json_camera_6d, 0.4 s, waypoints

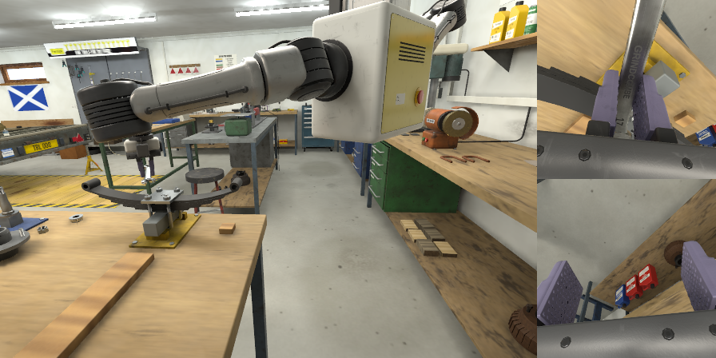R 383 -343 1180, 4 95 30, 72 -24 65, 94. L -383 -23 856, 4 95 30, 92 -15 36, 18. Base. Camera 383, -4 -95 -30
{"right": {"position": [0.383, -0.343, 1.180], "rotation": [-0.692, -0.193, 0.696, 0.721, -0.239, 0.651], "gripper": 0.094}, "left": {"position": [-0.383, -0.023, 0.856], "rotation": [-0.385, -0.256, 0.887, 0.922, -0.153, 0.356], "gripper": 0.018}, "base": [0.000, 0.000, 0.000]}

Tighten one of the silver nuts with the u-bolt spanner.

{"right": {"position": [0.383, -0.343, 1.180], "rotation": [-0.692, -0.194, 0.696, 0.721, -0.237, 0.651], "gripper": 0.094}, "left": {"position": [-0.369, -0.016, 0.895], "rotation": [-0.318, -0.265, 0.911, 0.947, -0.134, 0.291], "gripper": 0.000}, "base": [0.000, 0.000, 0.000]}
